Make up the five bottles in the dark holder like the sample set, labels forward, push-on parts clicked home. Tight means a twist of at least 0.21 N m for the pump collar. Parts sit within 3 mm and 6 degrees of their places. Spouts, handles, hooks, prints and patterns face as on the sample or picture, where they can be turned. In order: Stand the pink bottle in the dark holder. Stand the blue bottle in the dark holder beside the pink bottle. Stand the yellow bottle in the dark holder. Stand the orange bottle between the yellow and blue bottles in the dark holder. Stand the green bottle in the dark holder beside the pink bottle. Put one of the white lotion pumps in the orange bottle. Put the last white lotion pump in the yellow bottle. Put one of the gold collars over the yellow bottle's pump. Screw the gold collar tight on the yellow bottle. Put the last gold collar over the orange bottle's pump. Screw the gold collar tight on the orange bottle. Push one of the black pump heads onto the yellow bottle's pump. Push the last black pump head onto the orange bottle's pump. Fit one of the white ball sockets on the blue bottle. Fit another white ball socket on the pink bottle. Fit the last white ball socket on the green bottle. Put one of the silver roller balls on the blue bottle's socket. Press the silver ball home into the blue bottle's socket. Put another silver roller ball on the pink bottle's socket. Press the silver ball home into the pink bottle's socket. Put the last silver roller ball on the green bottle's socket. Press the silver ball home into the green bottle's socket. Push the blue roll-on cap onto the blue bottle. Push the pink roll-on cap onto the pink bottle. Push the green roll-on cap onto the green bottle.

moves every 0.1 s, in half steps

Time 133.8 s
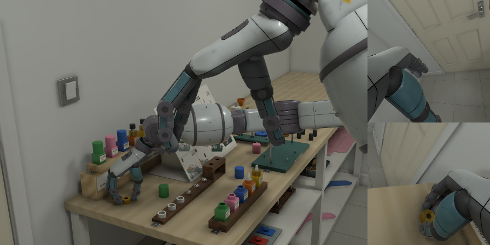C518 R447675593501600500403501475027t521533654i534581655m509580655e584617621 L514551398500600500600500497119t521514652i530370654m506370654e594583347

Rt500501499i500495500m500499499
Ri500495500
Rt500506499i500499500m500497499
Rt501511498i499498499m500494499
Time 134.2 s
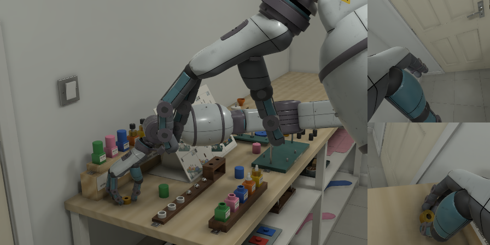C518 R447675593500600500403500475025t521533653i534578655m509579655e584617621 L514551398500600500600500497119t521514652i530370654m506370654e594583347

Rt501514497i499497498m500493498
hold
R501498501i499495499
R504482502500498500500
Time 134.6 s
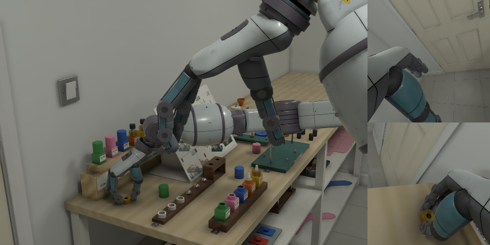C518 R448675594501600500403501475023t522535653i534579655m509578655e584617621 L514551398500600500600500497119t521514652i530370654m506370654e594583347

R511462501499494501500i499495499
R535442500499486501500e528476540
R565432503500478500500t501512497m500493497
R589426506500470500500t501513497i499494498
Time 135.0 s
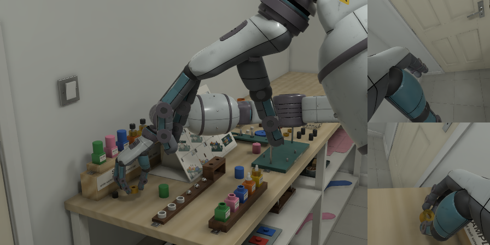C518 R456664594500600500407500464023t522535653i533579655m509578655e589613628 L514551398500600500600500497119t521514652i530370654m506370654e594583347

R602428505499462499500t501515496m499492497
R609434504499460499500
R607436503499460499500t500515496i499494498e566476559
R610438503497460497500e565472554
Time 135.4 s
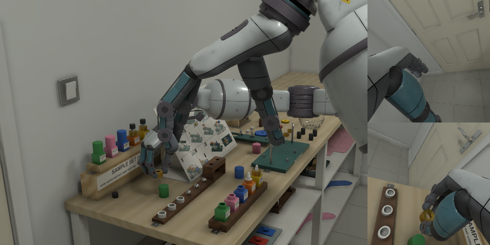C518 R478650594499600501420499441023t522536653i533579654m508578655e604609642 L514551398500600500600500497119t521514652i530370654m506370654e594583347

R610436503499458496500e561470547
R612440504499458496500
R610438503497458497500
R612440504497458497500
